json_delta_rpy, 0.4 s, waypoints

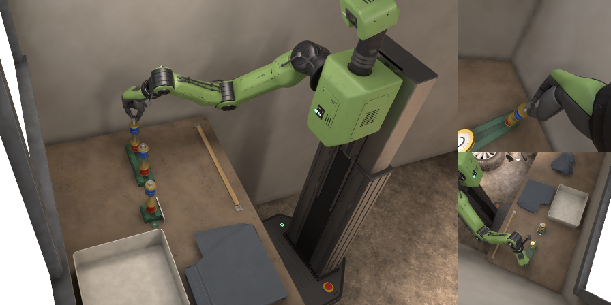R 557 -435 998, 1 -1 -100, 52 -86 1, 5, tips 16 33 124, 16 60 125, 7 45 63, -10 43 56. Base. Camera 972 683 2109, -41 -55 -73, -86 50 11

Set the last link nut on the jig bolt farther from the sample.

{"arm": {"position": {"x": -0.3, "y": 0.5, "z": -13.1}, "rotation": {"roll": -0.1, "pitch": -0.1, "yaw": 0.7}, "grip": 0.00, "thumb": {"thumb_x": 0.8, "thumb_y": 11.3, "thumb_z": -3.1}, "index": {"index_x": 1.9, "index_y": -11.8, "index_z": -3.9}, "middle": {"middle_x": 0.0, "middle_y": 0.0, "middle_z": -0.1}, "ring": {"ring_x": 0.0, "ring_y": -0.8, "ring_z": 0.5}}}
